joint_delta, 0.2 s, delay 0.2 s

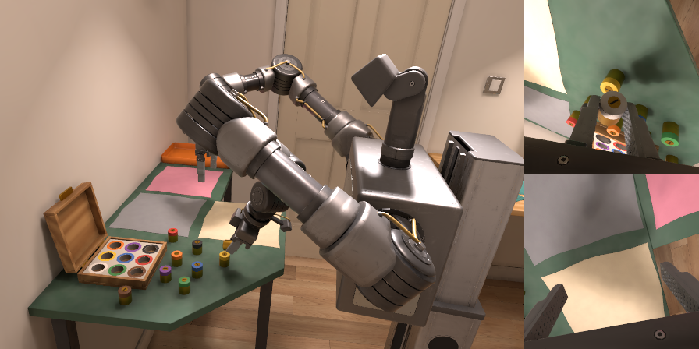R joints 126 29 -128 90 -72 31 145, 569 -304 150, 0 0 -100, 0 -100 0, 110. L joints 122 -6 -108 136 -64 -20 -126, 399 -15 86, 46 -23 -86, 0 97 -26, 28. Torso joints 599. Base. Camera 204 772 642, 15 -90 -40, -98 -19 7

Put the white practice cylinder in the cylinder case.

L509538506461503557618472
